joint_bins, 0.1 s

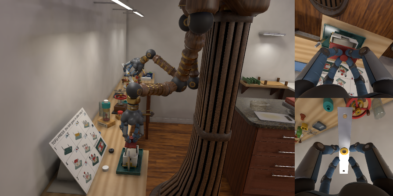R joints 8 -17 14 139 -1 -73 -34, 534 -454 1257, 69 -33 -64, 72 36 59, 44, tips 0 -32 178, 33 2 178, 2 32 177, -31 -2 177. L joints -85 33 128 123 -25 -99 -80, 407 343 1058, 3 1 -100, -89 46 -2, 21, tips 0 20 177, 20 1 178, 0 -20 177, -20 0 177. Torso joints 713. Base. Camera 293 1374 1659, 3 -94 -33, -100 -5 4

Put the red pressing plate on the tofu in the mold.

128 128 128 128 128 128 128 38 128 128 128 128 128 128 128 128 128 128 128 128 128 127 128 122 126 131 128 8 128 128 128 128 128 128 128 128 128 128 128 128 128 128 128 128
